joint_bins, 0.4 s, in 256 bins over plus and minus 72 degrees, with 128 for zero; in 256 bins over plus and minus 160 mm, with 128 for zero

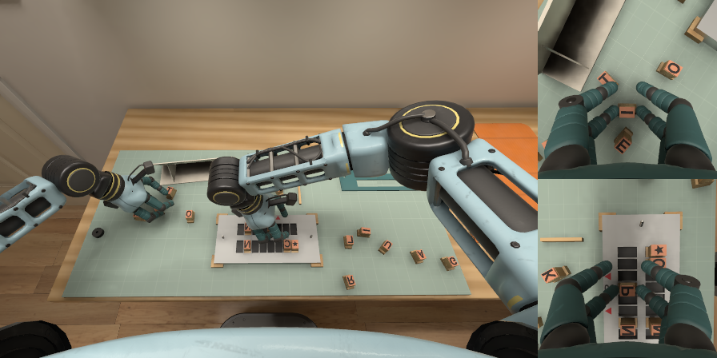R joints 79 0 -112 88 80 -93 -88, 358 -19 853, 0 -42 -91, -100 0 0, 36, tips 19 -27 131, 19 25 131, -19 19 130, -19 -20 130. L joints 1 66 -23 112 73 -60 57, 423 280 846, 22 -36 -91, -84 -54 1, 22, tips 19 19 131, 19 -20 131, -19 -19 131, -19 20 131. Torso joints 743. Base. Head 0 57. Camera 123 2 1429, 54 0 -84, 0 -100 0

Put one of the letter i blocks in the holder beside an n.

130 129 130 131 130 126 129 89 128 128 128 128 128 128 128 132 129 128 124 130 128 128 128 128 128 128 128 2 128 120 125 128 139 124 128 139 123 128 117 124 128 128 128 128 128 128
